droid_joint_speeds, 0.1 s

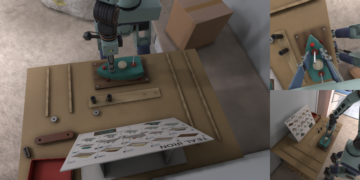R joints 10 18 -14 138 10 25 59, 322 -122 85, 0 0 -100, -100 1 0, 38. Torso joints 383. Base. Camera 795 -154 747, -43 16 -89, 20 98 7

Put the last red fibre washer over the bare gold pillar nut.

[-0.18, -0.47, -0.18, -0.12, -0.29, 0.58, 0.27, 0.73, 0.000, 0.000, 0.000, 0.00]
